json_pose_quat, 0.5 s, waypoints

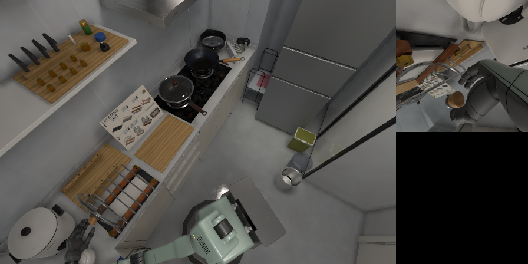R 621 -349 984, -82 -54 18, 42 -79 -44, 66, tips 19 13 149, 31 98 150, 8 99 150, -14 48 79. Base. Camera 93 -2 2106, -21 -45 -87, -88 47 -3
{"arm": {"position": [0.621, -0.349, 0.984], "rotation": [0.045, 0.556, 0.319, -0.766], "gripper": 0.066, "thumb": [0.019, 0.013, 0.149], "index": [0.031, 0.098, 0.150], "middle": [0.008, 0.099, 0.150], "ring": [-0.014, 0.048, 0.079]}, "base": [0.000, 0.000, 0.000]}

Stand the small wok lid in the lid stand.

{"arm": {"position": [0.635, -0.345, 1.022], "rotation": [0.126, 0.582, 0.359, -0.719]}}
